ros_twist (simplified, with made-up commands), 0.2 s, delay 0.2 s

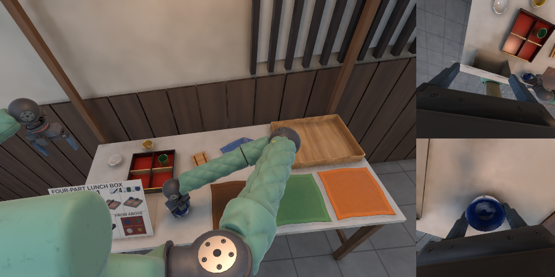R 488 -90 828, 0 0 -100, 56 -83 0, 73. L 655 322 1230, 0 0 -100, 0 -100 0, 110. Base. Camera -28 -251 1878, 67 -3 -74, -16 -98 -10

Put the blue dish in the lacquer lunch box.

right_twist: {linear: {x: 0.000, y: 0.002, z: 0.025}, angular: {x: 0.00, y: 0.00, z: 0.00}}
right_gripper: {position: 0.069}
left_twist: {linear: {x: 0.000, y: 0.000, z: 0.000}, angular: {x: 0.00, y: 0.00, z: 0.00}}
left_gripper: {position: 0.110}
cmd_vel: {linear: {x: 0.000, y: 0.000}, angular: {z: 0.00}}
